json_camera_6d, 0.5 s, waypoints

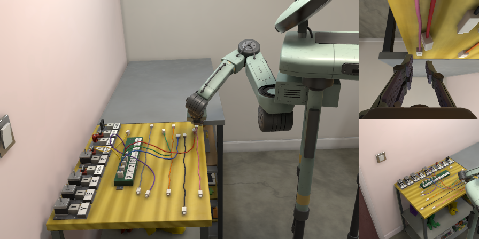R 77 5 1669, 4 26 96, -100 3 4, 25. Base. Camera 754, -5 -91 -42
{"arm": {"position": [0.077, 0.005, 1.669], "rotation": [0.024, 0.965, -0.263, -0.999, 0.035, 0.035], "gripper": 0.025}, "base": [0.000, 0.000, 0.000]}

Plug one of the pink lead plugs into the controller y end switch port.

{"arm": {"position": [0.078, 0.022, 1.683], "rotation": [0.024, 0.965, -0.263, -0.999, 0.034, 0.034], "gripper": 0.019}, "base": [0.000, 0.000, 0.000]}
